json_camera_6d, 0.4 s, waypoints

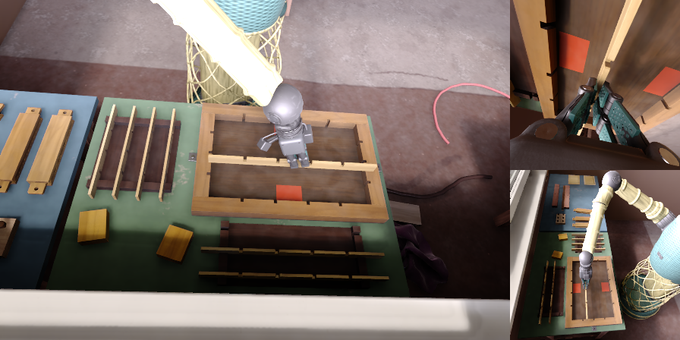R 119 -27 904, 26 49 83, 0 -86 51, 6. Camera 836, 10 -50 -86
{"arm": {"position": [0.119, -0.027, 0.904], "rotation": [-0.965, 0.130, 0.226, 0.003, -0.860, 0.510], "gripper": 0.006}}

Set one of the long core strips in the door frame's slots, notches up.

{"arm": {"position": [0.119, -0.095, 0.953], "rotation": [-0.964, 0.131, 0.230, 0.003, -0.863, 0.504], "gripper": 0.000}}
